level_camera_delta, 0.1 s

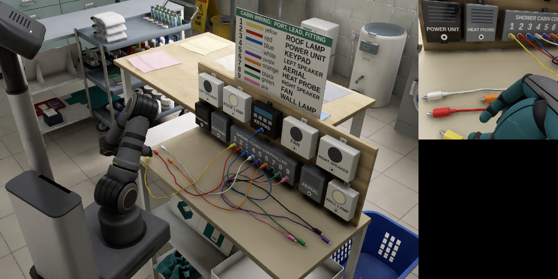R -271 998 1375, 0 77 63, 100 -2 2, 8, tips 13 24 104, 13 54 106, 5 37 62. Base. Camera 1054, 0 56 83, 100 1 0

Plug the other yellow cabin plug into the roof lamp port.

R501519502501501501499t500500500i500500500m500500500 B500500500
